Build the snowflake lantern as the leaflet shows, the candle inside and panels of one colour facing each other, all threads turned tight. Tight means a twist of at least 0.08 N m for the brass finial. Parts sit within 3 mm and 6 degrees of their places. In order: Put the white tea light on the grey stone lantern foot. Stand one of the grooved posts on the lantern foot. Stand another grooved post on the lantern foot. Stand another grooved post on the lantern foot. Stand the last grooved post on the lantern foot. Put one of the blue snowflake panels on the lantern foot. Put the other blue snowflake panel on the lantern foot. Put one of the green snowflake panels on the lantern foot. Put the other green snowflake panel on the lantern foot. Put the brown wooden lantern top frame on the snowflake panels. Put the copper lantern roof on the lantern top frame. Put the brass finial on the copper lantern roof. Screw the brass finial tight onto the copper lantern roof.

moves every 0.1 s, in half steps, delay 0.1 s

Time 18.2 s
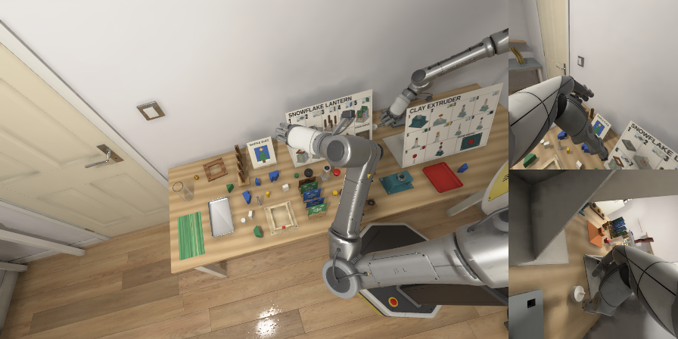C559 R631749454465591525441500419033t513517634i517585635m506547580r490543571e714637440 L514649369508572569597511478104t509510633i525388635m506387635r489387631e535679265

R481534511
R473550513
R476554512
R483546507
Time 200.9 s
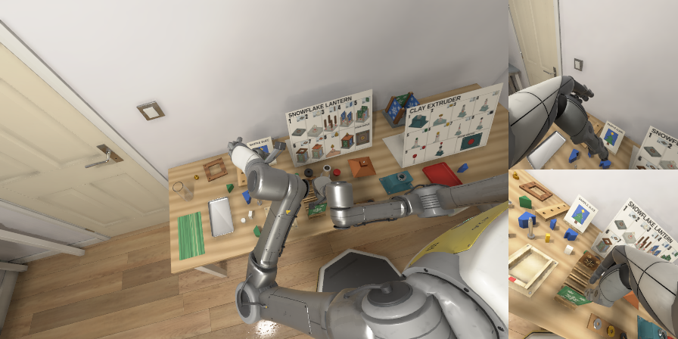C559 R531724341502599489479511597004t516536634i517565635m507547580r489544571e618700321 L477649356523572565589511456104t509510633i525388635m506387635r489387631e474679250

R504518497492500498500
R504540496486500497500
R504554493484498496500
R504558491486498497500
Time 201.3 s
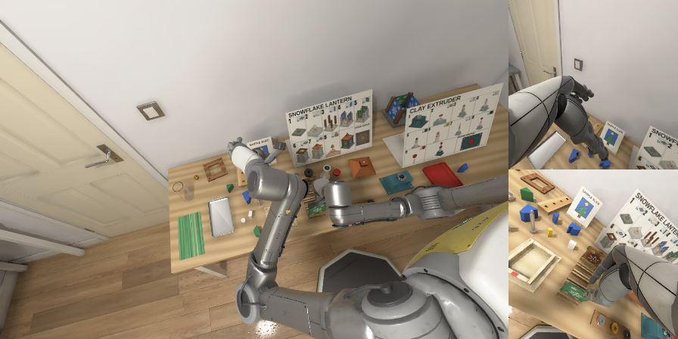C559 R531732340505598481479520596004t516536634i517565635m507547580r489544571e619700319 L477649356523572565589511456104t509510633i525388635m507387635r489387631e474679250

R504550493491500500500e508502497
R503534495e508502502
R504518497
hold
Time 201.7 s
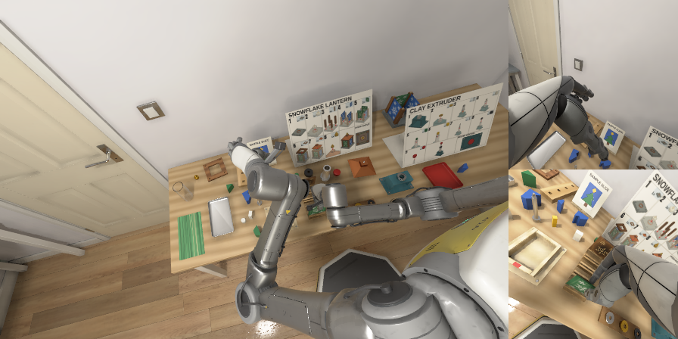C559 R531740338505597477479524595004t516536634i517565635m507547580r489544571e621701318 L477649356523572565589511456104t509510633i525388635m506387635r489387631e474679250

hold
Ri500499500
Rt501504500i501496500
R503498499
Ri500495500
Rt500503500i500496500
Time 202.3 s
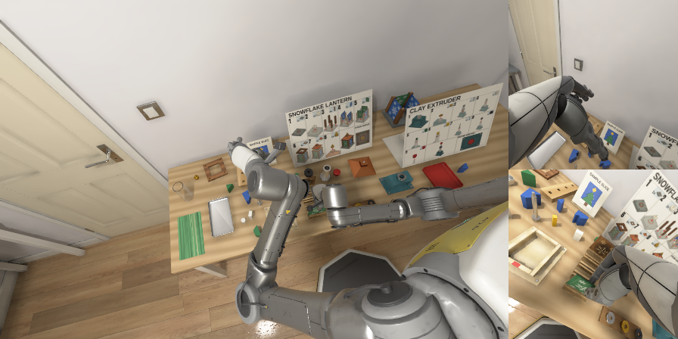C559 R531740338505597477479523595000t517539634i518562635m507547580r489544571e621701318 L477649356523572565589511456104t509510633i525388635m507387635r489387631e474679250

Rt500503500i500496500
Rt501503500i501495500
Rt500499500i500499500
Rt500504499i501495498r500500499
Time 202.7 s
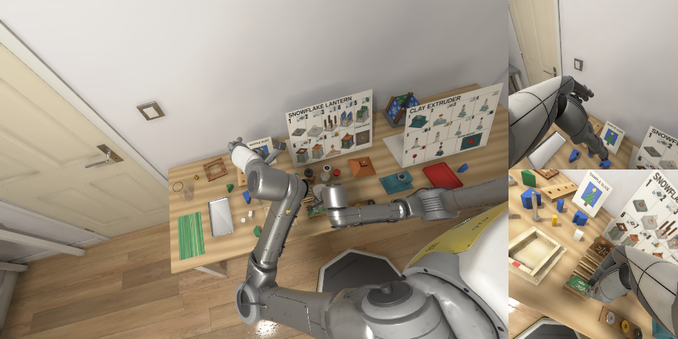C559 R531740338505597477479523595000t517541634i517559636m507547580r489544571e621701318 L477649356523572565589511456104t509510633i525388635m507387635r489387631e474679250

Rt501509497i502492496m500500497r500500497
Rt501512496i502490496
Rt501511496m500500496r500500497
Rt501510496i501490496m500500497r500500497
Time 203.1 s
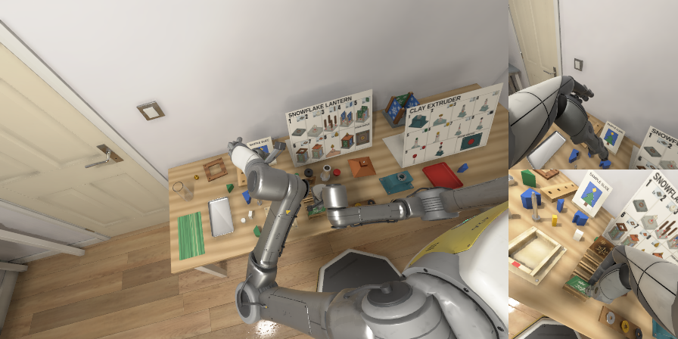C559 R531740338505597477479523595000t517542634i518557635m507547578r489544569e621701318 L477649356523572565589511456104t509510633i525388635m507387635r489387631e474679250

Rt501510497m500500497r500500497
Rt501510497m500500497r500500497
R503496499t501510497m500500497r500501497
R504490496502500501500
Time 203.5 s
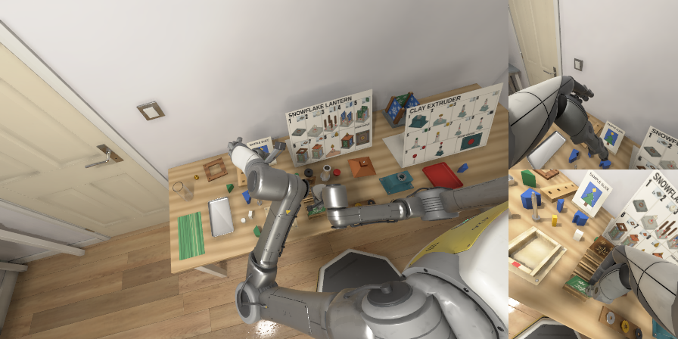C559 R531740338505597477479523595000t517542634i518557635m507547574r489544565e621701318 L477649356523572565589511456104t509510633i525388635m507387635r489387631e474679250

R504482493506500501500t501510497m500500497r500501497
R504472493
R503460499504500500500t501510497m500500497r500501498
R502446505510500503500
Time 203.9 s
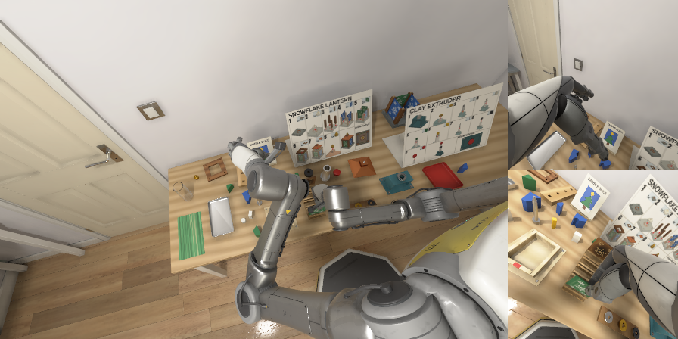C559 R531736337504598480479520596000t517542634i518557635m507547570r489545561e621701318 L477649356523572565589511456104t509510633i525388635m507387635r489387631e474679250

R499434511518500505500t501510497m500501498r499502499
R499422515524500505500e485490526
R498416517527500505500e481486533
R499428515522500505500
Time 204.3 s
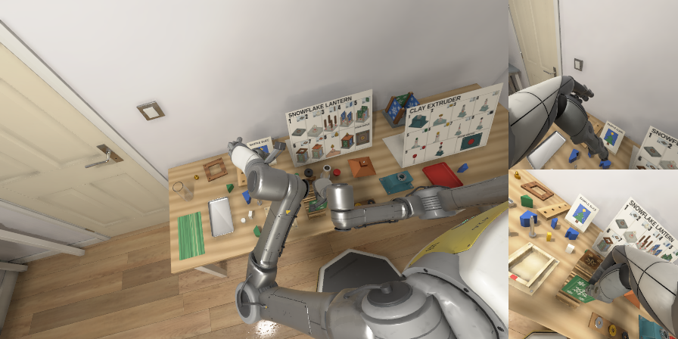C559 R531723340501600492479508597000t517543634i518557635m507548568r489547560e619700321 L477649356523572565589511456104t509510633i525388635m507387635r489387631e474679250

R500448509516500504500
R500472504511500501500
hold
hold
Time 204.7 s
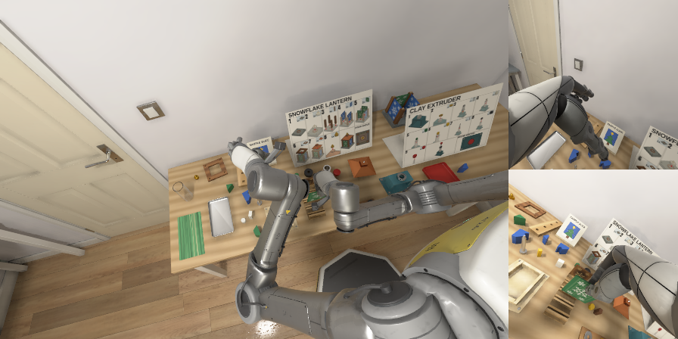C559 R530712343499600505479495598000t517543634i518557635m507548568r488547560e616698324 L477649356523572565589511456104t509510633i525388635m507387635r489387631e474679250

hold
R519494521496502503500
R537488547493504505500
R554484572488506510500e549502531
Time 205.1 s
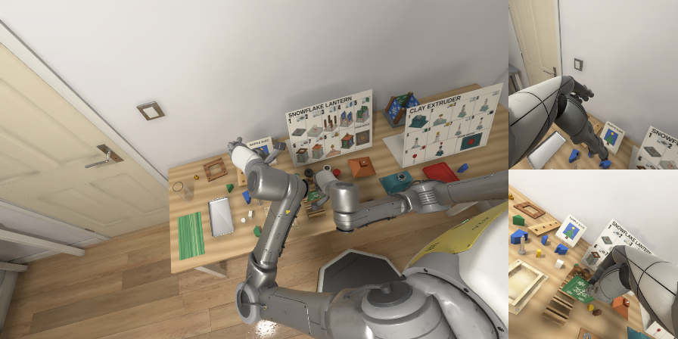C559 R532711346498600504480496598000t517543634i518557635m507548568r488547560e619698326 L476649356523572565589511456104t509510633i525388635m507387635r489387631e474679250

R563482583488508510500e557500538
R569480590491508509500e558500536
R571480591491508509500e555498534
R572480588490508506500e553494533
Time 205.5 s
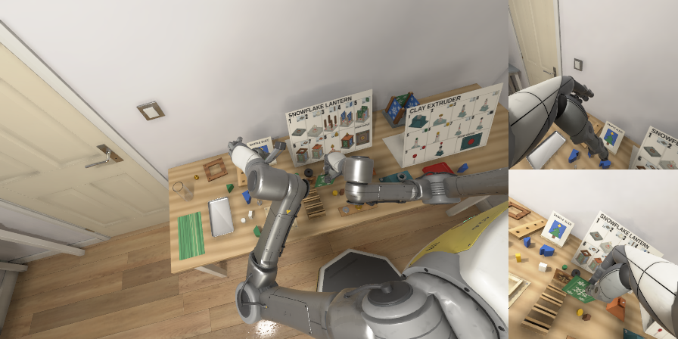C559 R545708364491600496485503599000t517543634i518557635m507548568r488547560e632698333 L477649356523572565589511456104t509510633i525388635m506387635r489387631e474679250

R575480587492510503500e548490533
R575482587493510501500e546486534
R575482587494510499500t501510497e543486535
R576482585494508499500e540484536
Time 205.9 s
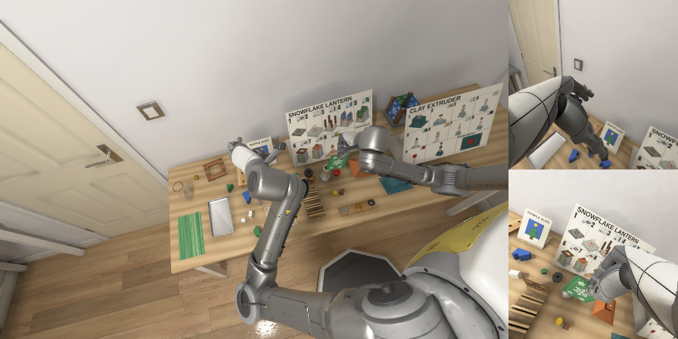C559 R558705380488599490490509599000t517543634i518557635m507548568r488547560e640697338 L477649356523572565589511456104t509510633i525388635m507387635r489387631e474679250

R579482584495508497500e539482538
R579482582496508496500e538478539
R580482581496508494500e537474539
R581484579497508492500e536472540
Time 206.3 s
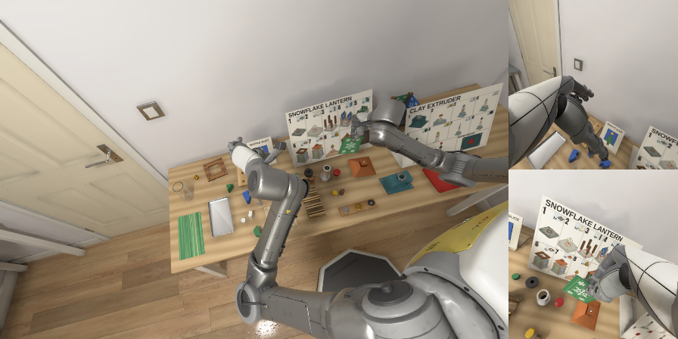C559 R574701398489598485496514599000t517543634i518558635m507548568r488547560e649693346 L477649356523572565589511456104t509510633i525388635m506387635r489387631e474679250

R581484579498510490500e534470539
R582484577498508490500t501510496e534468539
R580484576498506490500e535466538
R583486575499506488500t501509496
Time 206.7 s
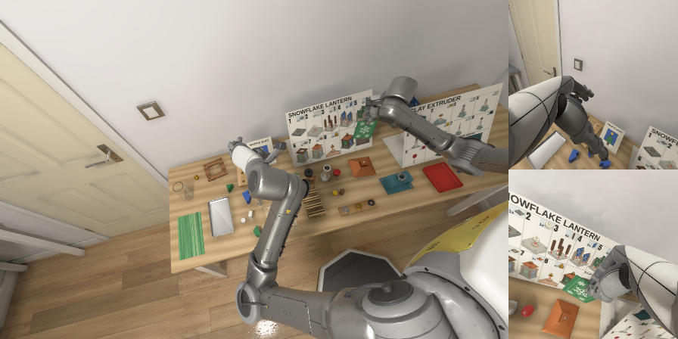C559 R591698416495598483503517598000t517543634i518558635m507548568r488547560e657687354 L477649356523572565589511456104t509510633i525388635m507387635r489387631e474679250

R584488573501506489500
R588490571502504492500
R588490569501502494500
R591492568503500495500
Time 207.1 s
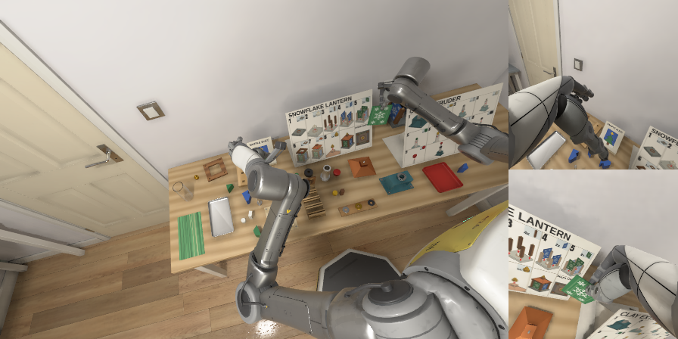C559 R612696434502598482508518598000t517543633i518557635m507548568r488547560e667678361 L477649356523572565589511456104t509510633i525388635m506387635r489387631e474679250

R591496564504498496500
R594500558506494496500e555468507
R597502553510490498500
R602506547512486504500
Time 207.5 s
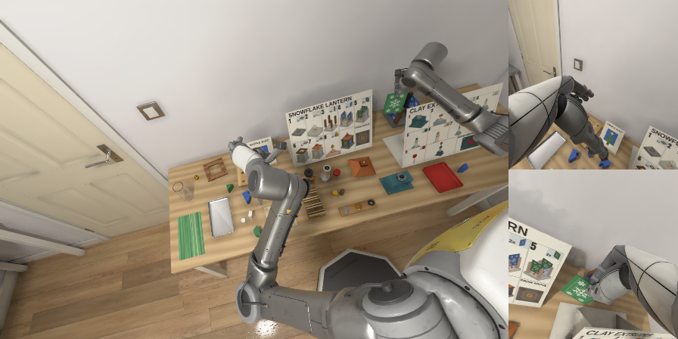C559 R629696446505599483507516598000t517543633i518557635m507548568r488547560e675673363 L477649356523572565589511456104t509510633i525388635m506387635r489387631e474679250

R605512541513480506500
R606516538514478507500
R602520533514478507500t501510497i502490497
R580532524511482505500t501510497
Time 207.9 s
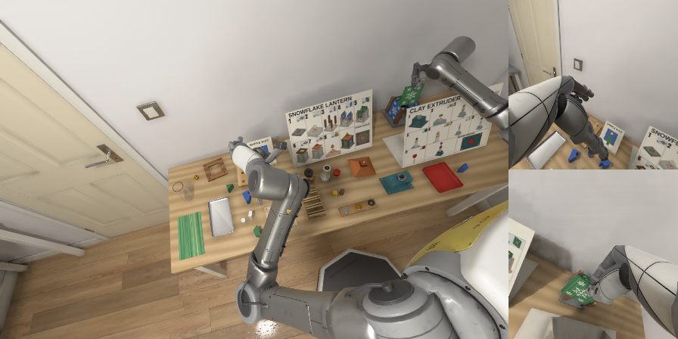C559 R654699458502600493491507599000t517543633i518557635m507548568r488547560e692668357 L477649356523572565589511456104t509510633i525388635m506387635r489387631e474679250

R553542515509488504500t501509497
R524544505
R505536498
R498520495
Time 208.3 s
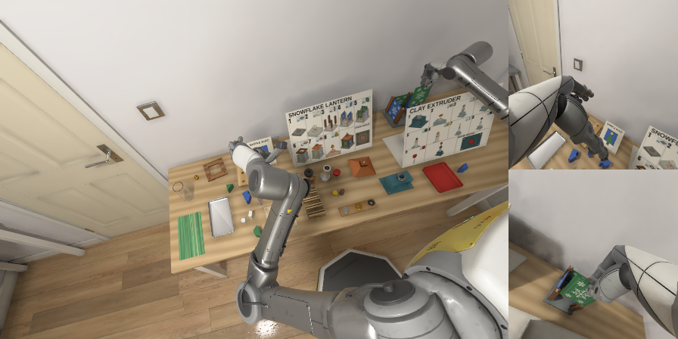C559 R663707462500600497484503599000t517543633i518557636m507548568r488547560e694669354 L477649356523572565589511456104t509510633i525388635m506387635r489387631e474679250

R498506495
hold
hold
R499498497500498500500
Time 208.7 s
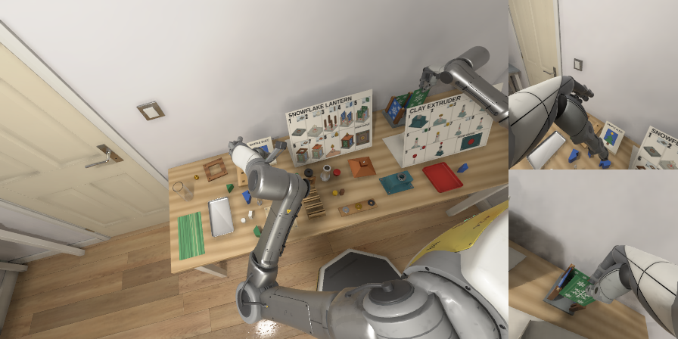C559 R664709461500600498484502599000t517543633i518557636m507548568r488547560e694670354 L477649356523572565589511456104t509510633i525388635m506387635r489387631e474679250

hold
R498496495504502500500
R499496493511504501500
R499500493514504503500
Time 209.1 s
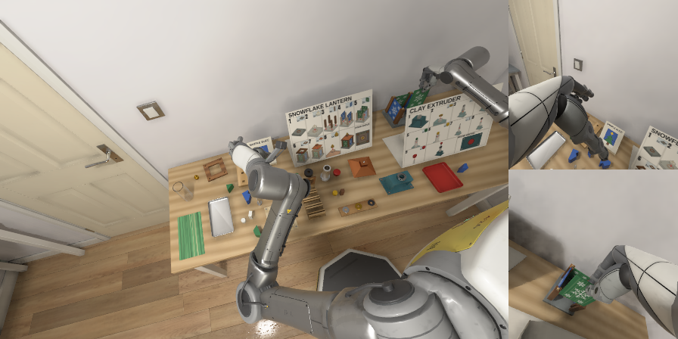C559 R663709461500600499484501599000t517543633i518557636m507548568r488547560e694670353 L477649356523572565589511456104t509510633i525388635m506387635r489387631e474679250

R499502493514504503500
R499504493511504501500
R497508496506502501500
R499506497
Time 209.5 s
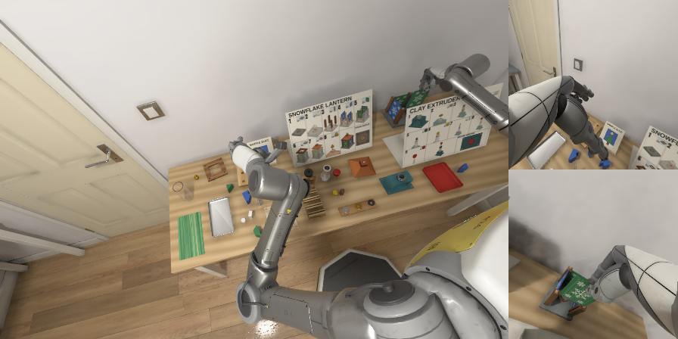C559 R663710461499600508487492599000t517543633i518557636m507548568r488547560e694674348 L477649356523572565589511456104t509510633i525388635m507387635r489387631e474679250

hold
R499498497
R499498497
hold
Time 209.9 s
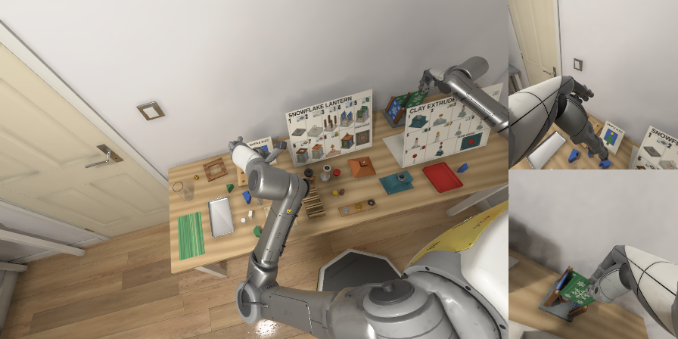C559 R663711461498600509487491599000t517543633i518557636m507548568r488547560e694675348 L477649356523572565589511456104t509510633i525388635m506387635r489387631e474679250

hold
hold
R498496495
R496494494
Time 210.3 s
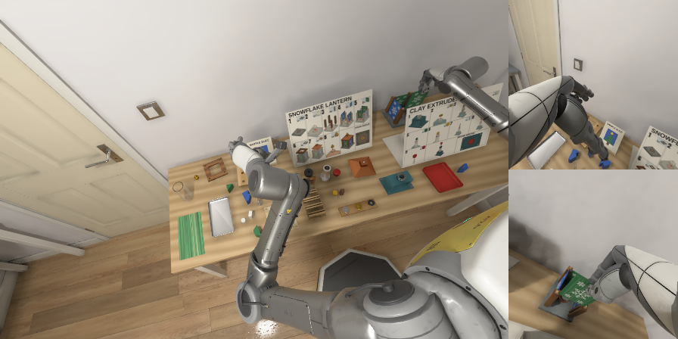C559 R663711461498600509487491599000t517543633i518557636m507548568r488547560e694675348 L477649356523572565589511456104t509510633i525388635m506387635r489387631e474679250

hold
hold
hold
R499498497
R499498497503500499500
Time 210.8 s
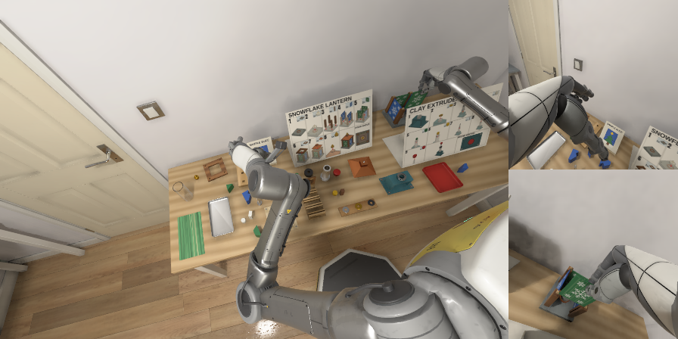C559 R663711460498600509487491599000t517543633i518557636m507548568r488547560e694675348 L477649356523572565589511456104t509510633i525388635m506387635r489387631e474679250

R499498497
hold
hold
hold
hold
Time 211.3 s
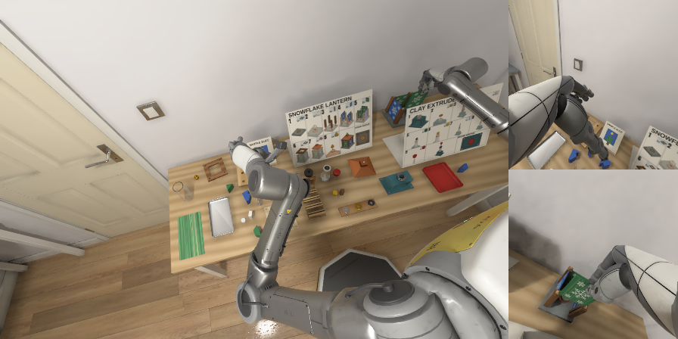C559 R663711461499600510487490599000t517543633i518557636m507548568r488547560e694675347 L477649356523572565589511456104t509510633i525388635m506387635r489387631e474679250

hold
R501498498
hold
R499498497
R499498497
R499500497
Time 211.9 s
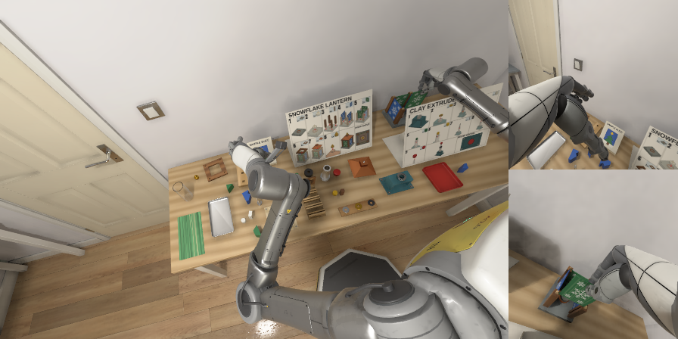C559 R663712461499600510487490599000t517543633i518557636m507548568r488547560e694675347 L477649356523572565589511456104t509510633i525388635m506387635r489387631e474679250

hold
hold
R499500497
hold
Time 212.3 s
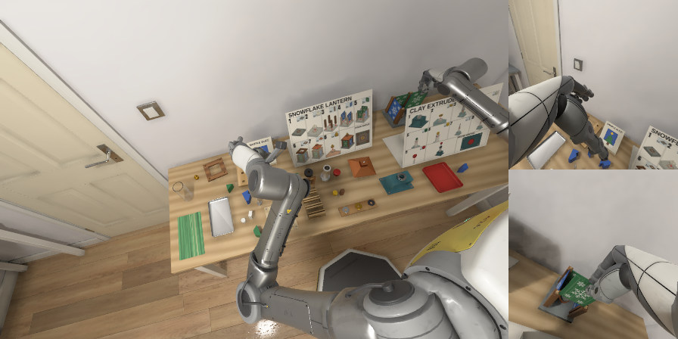C559 R663712461499599510487490599000t517543633i518557636m507548568r488547560e693675347 L477649356523572565589511456104t509510633i525388635m507387635r489387631e474679250

R500502496
hold
R499500497
hold
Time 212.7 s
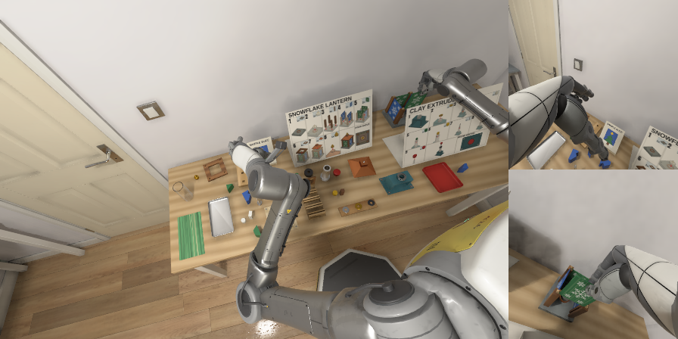C559 R663713461499599510487490599000t517543633i518557636m507548568r488547560e693676347 L477649356523572565589511456104t509510633i525388635m506387635r489387631e474679250

hold
hold
R500508496t503508498
R500520496t503507498i501491496
R500528496t503506498i501492497
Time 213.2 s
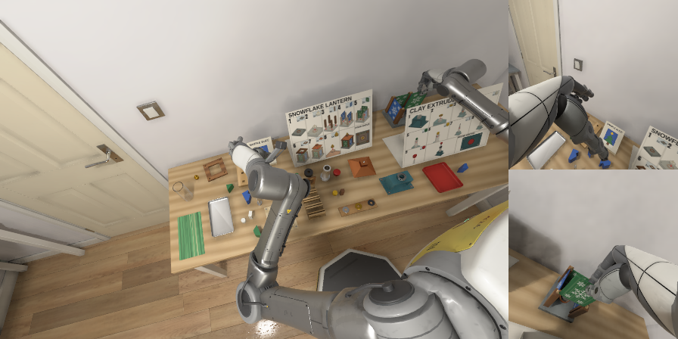C559 R663714461499600510487490599000t517543634i518557636m507548568r488547560e693676347 L477649356523572565589511456104t509510633i525388635m507387635r489387631e474679250

R499528497t503506498
R499530497497500501500t503506498i501493497
R498530499496500500500t503505498
R500528500494502499500t503505499r500499501
